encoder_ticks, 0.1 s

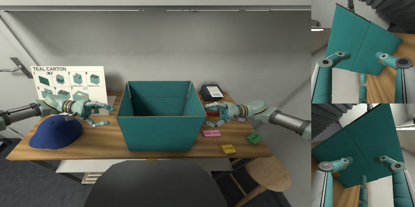R joints 65 67 -86 91 -29 76 108, 443 -221 963, -1 99 -10, 85 6 53, 58, tips 0 -37 147, 32 18 147, -32 18 147. L joints 81 66 -104 91 -28 76 103, 445 220 965, -6 -98 -19, -80 16 -58, 69, tips 0 43 146, 37 -21 147, -37 -21 146. Torso joints 329. Base. Head 0 45. Camera 106 0 1366, 71 0 -71, 0 -100 0
2790,2813,1066,3089,1716,2913,3282,58,0,-37,147,32,18,147,-32,18,147,2972,2798,862,3083,1733,2918,3216,69,0,43,146,37,-21,147,-37,-21,146,329,0,0,2048,2048,2556

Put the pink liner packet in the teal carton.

2912,2856,1017,3135,1551,2896,3370,61,0,-39,147,33,19,147,-33,19,147,3109,2823,798,3027,1524,3041,3183,84,0,50,146,43,-24,146,-43,-25,146,329,0,0,2048,2046,2557
